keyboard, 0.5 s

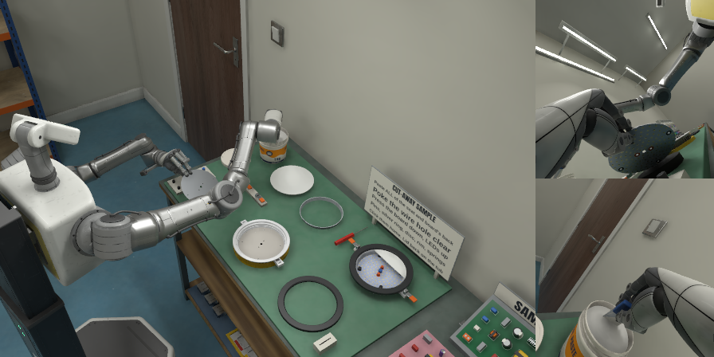R 19 1227 1693, 7 87 49, 14 -49 86, 3, tips 17 42 134, 26 60 136, 6 60 134, -11 46 60. L -307 1303 1504, 75 29 -59, -23 96 18, 0, tips 17 -40 133, 25 -52 135, 6 -52 134, -11 -47 60. Base. Camera 1402, 0 66 75, 100 0 0

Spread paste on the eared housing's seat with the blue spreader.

R> a4 r12 s19 x3 L> thumb 0 0 1
